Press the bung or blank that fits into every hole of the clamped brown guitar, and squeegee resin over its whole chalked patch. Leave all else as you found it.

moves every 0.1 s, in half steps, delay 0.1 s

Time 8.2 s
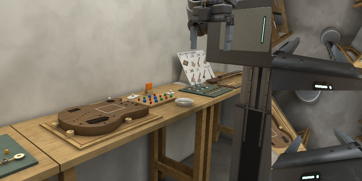C513 R556511439500600500563500423110e553416503 L646509381500600500437500577110e703423403

B575500500
B574500500
B575500500
B574500501
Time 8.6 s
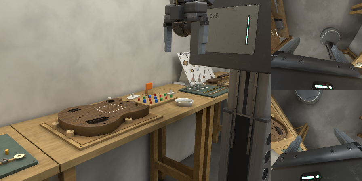C513 R532511419500600500563500423110e530416483 L622509362500600500436500577110e679423383

B572500501
B568500501
B564500500
B560500500
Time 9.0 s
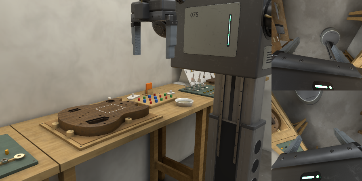C513 R509511399500600500563500423110e507416464 L598509342500600500436500577110e656423365

B554500500
B549500500
B543500500
B536500500
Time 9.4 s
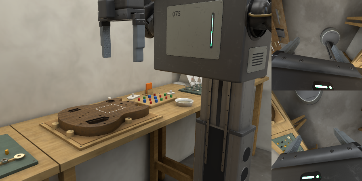C513 R491511385500600500564500423110e489416449 L581509328500600500436500577110e638422350

B528500500
B520500500
B512500500
B504500499
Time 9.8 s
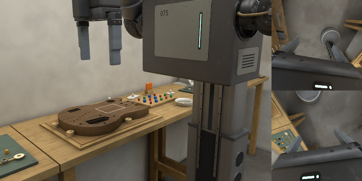C513 R481511377500600500564500423110e479416441 L571509319500600500436500577110e629422342

B501500494
B500500484
B500500472
R494502501 L494500499 B499500461
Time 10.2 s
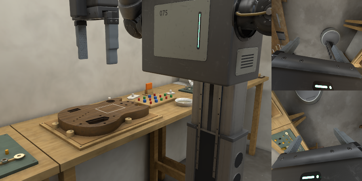C513 R480511378500600500562500422110e478416442 L568509319500600500438500578110e626423340

L492500499 B500500452
R496500504 B500500443
L498498502 B500500435
B500500430
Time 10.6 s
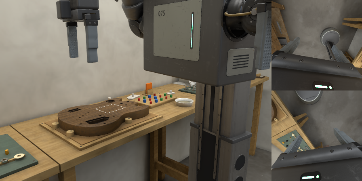C513 R469511389500600500551500414110e476416453 L549509319500600500449500586110e609422332

R500498502 B500500424
L498500502 B500500420
B500500417
B500500416
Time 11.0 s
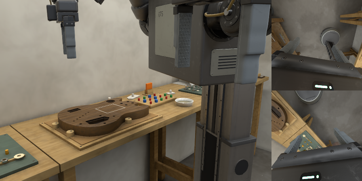C513 R456511410500600500532500405110e477416471 L519509324500600500468500595110e581422325

B500500417
B500500417
B500500421
R501500502 B500500425
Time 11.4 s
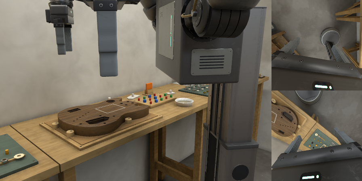C513 R448511433500600500511500401110e482416491 L491509336500600500489500599110e548422323

B500500432
B500500438
R502500499 B500500447
B500500457
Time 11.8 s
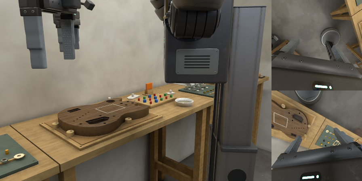C513 R445511460500600500488500401110e490416506 L465509355500600500512500599110e520422329

L503500497 B500500467
R502498496 B500500476
B500500486
R500500497 L503500497
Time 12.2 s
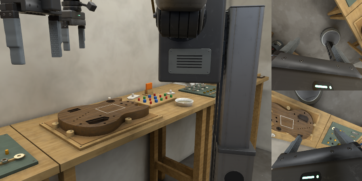C513 R446511472500600500478500403110e495416513 L455509365500600500522500597110e507422333

hold
R501500499
hold
hold
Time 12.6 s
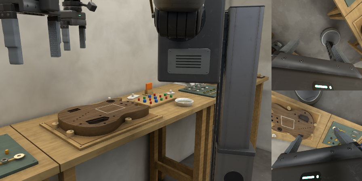C513 R446511472500600500477500403110e496416513 L454509366500600500523500597110e506423333

hold
E494501
E476502
E447505
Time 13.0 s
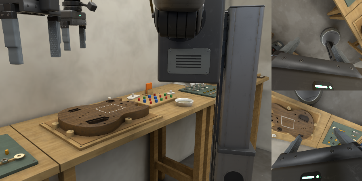C513 R446511472500600500477500403110e496416513 L454509366500600500523500597110e507423333

E415508
E384512
E361514
E344516
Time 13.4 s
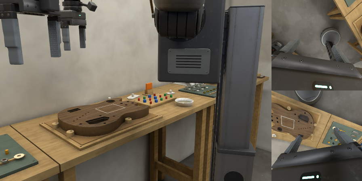C513 R446511472500600500477500403110e496416513 L454509366500600500523500597110e507423333

E336516
E337516
E348515
E368513
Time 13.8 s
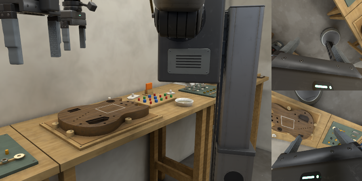C513 R446511472500600500477500403110e496416513 L454509366500600500523500597110e507423333

E395510
E428507
hold
hold
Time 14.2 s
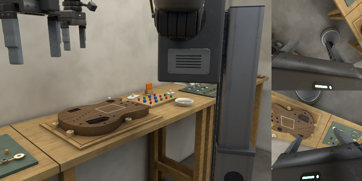C513 R446511472500600500477500403110e496416513 L454509366500600500523500597110e507423333

hold
hold
hold
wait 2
R508506512500516500460
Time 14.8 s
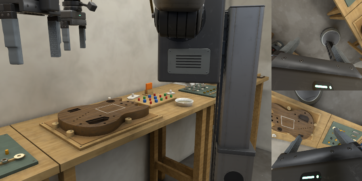C513 R446511472500600500477500403110e496416513 L454509366500600500523500597110e507423333

R517514525500534500460
R527524543500554500460
R532530554500566500460
R538536565500574500460
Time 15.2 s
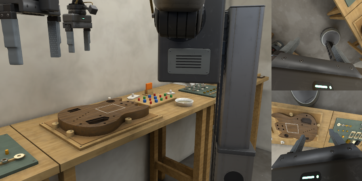C513 R449514476500600500458500409081e495416518 L454509366500600500523500597110e507423333

R545540569500576500460
R547542571500576500466
R547540571500574500500e498508571
R545540572500576500500e500510567
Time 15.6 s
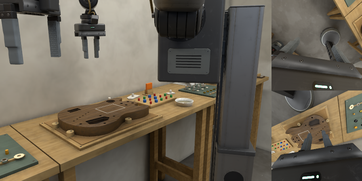C513 R458522491500600500416500446029e493417532 L454509366500600500523500597110e507423333

R545540572500576500500e502512565
R545542572500576500500e500516564
R545542572500574500500e495528573
R545542572500576500500e494536580
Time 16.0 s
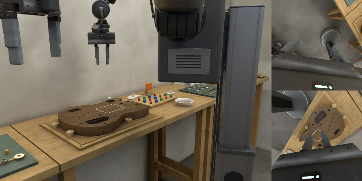C513 R467530505499600500400499495029e493420546 L454509366500600500523500597110e507423333

R545542572500576500500e495540582
R538542573501574499500e496548583
R532544576501574499500e500554588
R525546579500576500500e506566594
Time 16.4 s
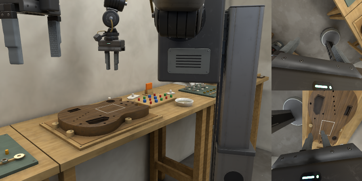C513 R475539519500600500410500545029e492427562 L454509366500600500523500597110e506423333

R521544581500576500500e512570596
R521544581500574500500e520572595
R525542582500576500500e530574591
R529540581501576499500e540568587
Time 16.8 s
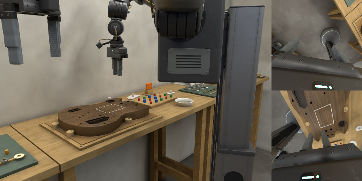C513 R479548535500600500444500583029e495441581 L454509366500600500523500597110e507423333

R533538577501574499500e547568584
R539540578500574500500e558568577
R541538576501574501500e565558573
R542538575500576500500e570546561
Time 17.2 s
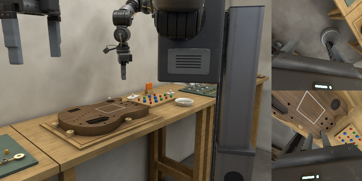C513 R486556551500600500492500600029e504455598 L454509366500600500523500597110e507423333

R544536574500576500500e576544556
R548538572500576500500e587558559
R549536571501574499500e592562555
R551536570501574499500e595554547
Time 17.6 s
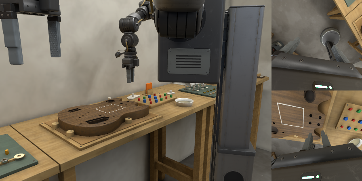C513 R495563565500600499543501590029e520465611 L454509366500600500523500597110e507423333

R552538568501574499500e595544538
R556538563501574501500
R562540558501574501500
R565544552500574500500
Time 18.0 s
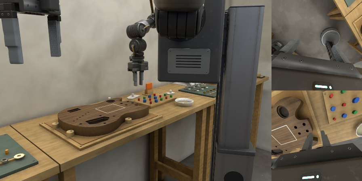C513 R505570578500600500582500558029e539475619 L454509366500600500523500597110e507423333

R565548549501576499500e603560511 Le501500499
R562554546501576499500e596554503
R556558542500574500500e584542498
R540558537500574500500e560526495
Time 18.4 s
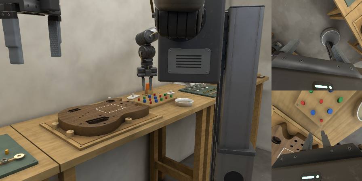C513 R518580588500600500600500510029e559486621 L454509366500600500523500597110e507423333

R525554528500572500500e533518495
R512544516501562499500e506510498
R504534507503548500500e496508501
R500518500501526501500
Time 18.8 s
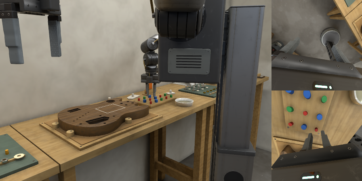C513 R523591593500600500593499464029e567490621 L454509366500600500523500597110e507423333

hold
hold
R500500500
hold
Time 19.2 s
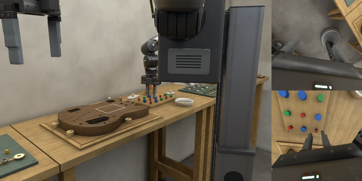C513 R523592593500600500590500457029e567491621 L454509366500600500523500597110e507423333

R497508500499500499500
R497518500
R497530500
R500536500
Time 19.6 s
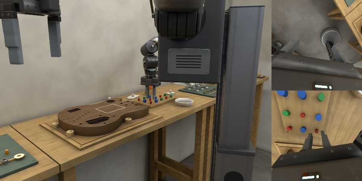C513 R522594593500600500590499457029e565491621 L454509366500600500523500597110e507423333

R500534500
R500524500
R500514500
hold
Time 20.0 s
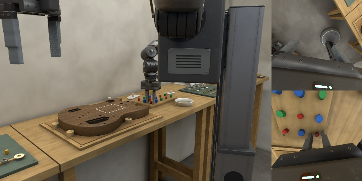C513 R522600593500600500590499457029e562493621 L454509366500600500523500597110e507423333

hold
hold
R500500500500500500471
hold
hold
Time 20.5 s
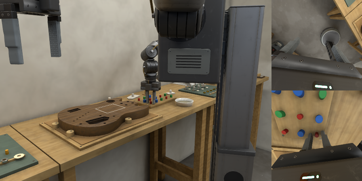C513 R522601593500600500590499457029e562493621 L454509366500600500523500597110e507423333

hold
hold
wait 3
R500482500
R499462499501500501500
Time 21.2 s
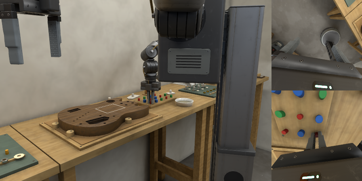C513 R522601593500600500590499457011e561493621 L454509366500600500523500597110e507423333

R496438496
R491424490
R468420467
R447428443
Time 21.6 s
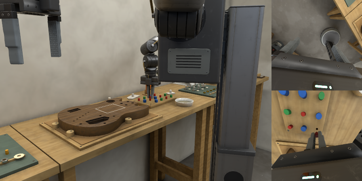C513 R521590592499600500590501457011e566491621 L454509366500600500523500597110e507423333

R424448423
R415470413
R412488410
R412494407
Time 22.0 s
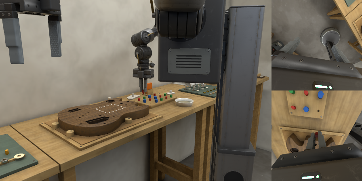C513 R509579579500600501590500457011e545488621 L454509366500600500523500597110e507423333

R414498408e343484446 Le499500501
R415500410e352484436
R412500410e367488428 Le499496499
R414500408e381498423
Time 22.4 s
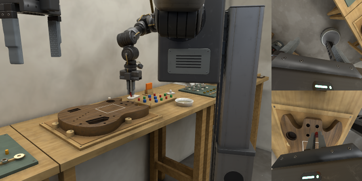C513 R494579563500600500590500457011e514485611 L454509366500600500523500597110e506422333

R415500410e393500418
R413498411e404498419
R413498411e412498412
R413500411e421502410
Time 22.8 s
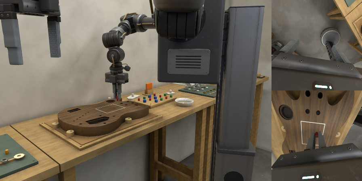C513 R474579543500600500590500457011e492485595 L454509366500600500523500597110e507423334

R413500411e428500406
R415500410
R412498410
R415500410
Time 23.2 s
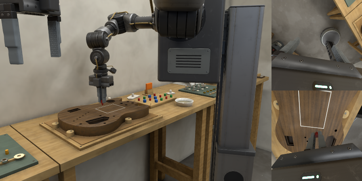C513 R457579525500600500590500457011e477485577 L454509366500600500523500597110e506422333

R416500411e453490395
R420502416e460484391
R427502426e468486403
R443504441
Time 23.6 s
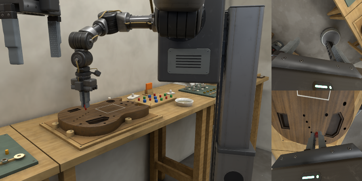C513 R441579508500600500590500457011e467484556 L454509366500600500523500597110e507422334

R463510461
R479514479
R489510494
hold
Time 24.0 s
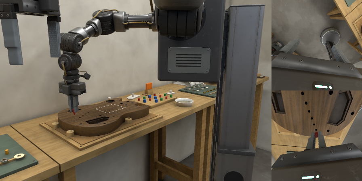C513 R432581499500600500590500457011e464485543 L454509366500600500523500597110e506422333

hold
hold
hold
R501514501
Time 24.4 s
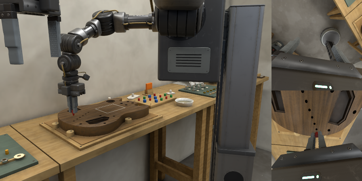C513 R432581498500600500590500457011e464486543 L454509366500600500523500597110e506422333

R500528503
R501534501
R500530500
R500526500
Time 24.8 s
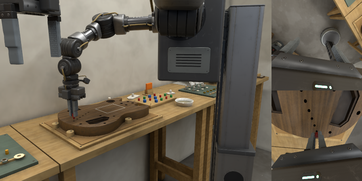C513 R432586499500600500590500457011e464489542 L454509366500600500523500597110e506422333

R500524500
R500522500
R500528500
R501532501
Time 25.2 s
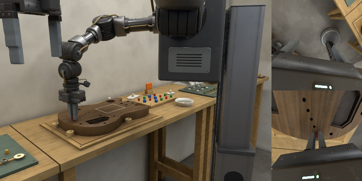C513 R431589499499600500590501457011e464491542 L455509366500600500523500597110e506422333

R501536501
R501536501
hold
hold
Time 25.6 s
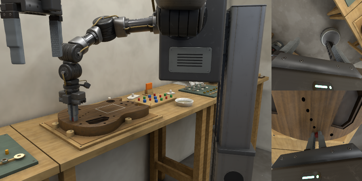C513 R431591499499600500590501457011e464493541 L455509366500600500523500597110e506422333

R501514501
R503502500
R503498500
R503498500500500497510
hold
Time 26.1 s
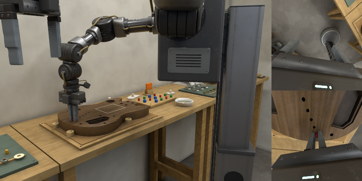C513 R431591499500600500590501457011e464493542 L454509366500600500523500597110e506422333

hold
hold
R500496500
R500480500
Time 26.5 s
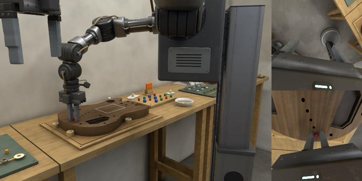C513 R432590499500600500590500457021e464492542 L454509366500600500523500597110e506422333

R502464506e498468510
R517458528
R536466553500500500508
R553476581
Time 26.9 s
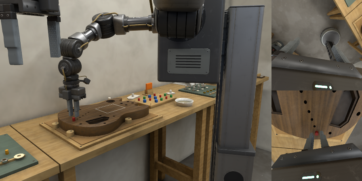C513 R433585500500600501590500457021e464488544 L454509366500600500523500597110e507423334

R563488596
R567496603e541484610
R566498602
R566500602
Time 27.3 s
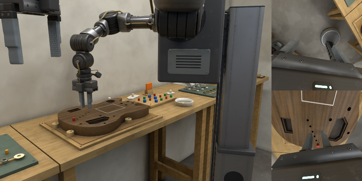C513 R444582518500600500590500457029e470484564 L454509366500600500523500597110e507422334

R566500599
R567500601
R566500602
R566502602e579492590
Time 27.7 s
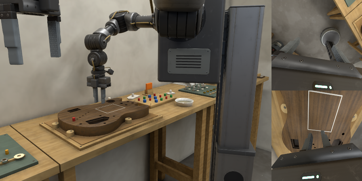C513 R457582537500600500590500457029e482483584 L454509366500600500523500597110e507422333

R566500602e587490586
R567500601e593490581
R567500601
R566500599
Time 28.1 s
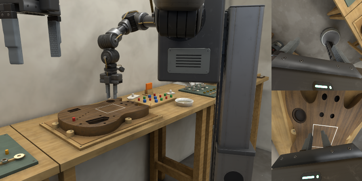C513 R470582557500600500590500457029e499482601 L454509366500600500523500597110e506422333

R567500601
R569502602
R566500602
R566502602
